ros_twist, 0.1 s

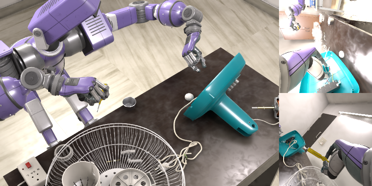R 518 -11 293, 48 39 -78, 52 60 61, 2, tips 18 34 106, 19 57 108, 6 45 63, -10 43 55. L 472 479 116, 78 8 -62, -12 99 -3, 11, tips 15 -28 125, 15 -65 126, 6 -43 74, -10 -41 66. Camera 1203 -368 1143, -55 40 -73, 61 79 -3

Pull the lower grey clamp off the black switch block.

right_twist: {linear: {x: 0.000, y: 0.000, z: 0.000}, angular: {x: 0.00, y: 0.00, z: 0.00}}
right_gripper: {position: 0.001}
right_thumb: {thumb_x: 0.000, thumb_y: 0.000, thumb_z: 0.000}
right_index: {index_x: 0.000, index_y: 0.000, index_z: 0.000}
right_middle: {middle_x: 0.000, middle_y: 0.000, middle_z: 0.000}
right_ring: {ring_x: 0.000, ring_y: 0.000, ring_z: 0.000}
left_twist: {linear: {x: 0.088, y: 0.053, z: -0.084}, angular: {x: 0.09, y: -0.19, z: 0.20}}
left_gripper: {position: 0.002}
left_thumb: {thumb_x: 0.000, thumb_y: 0.000, thumb_z: 0.000}
left_index: {index_x: 0.000, index_y: 0.000, index_z: 0.000}
left_middle: {middle_x: 0.000, middle_y: 0.000, middle_z: 0.000}
left_ring: {ring_x: 0.010, ring_y: 0.000, ring_z: -0.004}
